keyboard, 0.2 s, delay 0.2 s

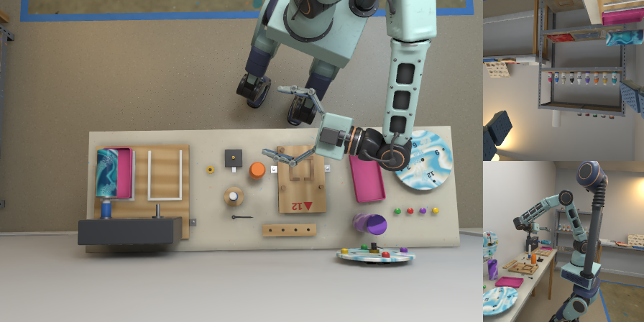R 71 854 193, -91 28 30, -22 27 -94, 138. Camera 2048, 0 99 11, 100 0 0

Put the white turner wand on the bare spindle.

> a4 f6 s5 k4 e3 l1 x40
